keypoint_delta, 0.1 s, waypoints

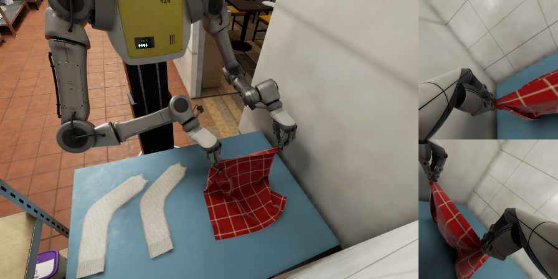R 77 607 428, 25 94 -24, 68 -35 -64, 0, tips 17 39 135, 25 53 135, 6 52 136, -11 51 132. L 362 606 534, 19 94 -29, -50 35 79, 0, tips 18 -47 135, 26 -55 136, 7 -50 135, -11 -52 132. Base. Camera 1642, 7 75 66, 100 -10 0

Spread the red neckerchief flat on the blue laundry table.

R484558554499501501499501501t502519494i497489496m500494497r500500500 L484559555498500500497500499t502483493i497511496m499504498 B500499500
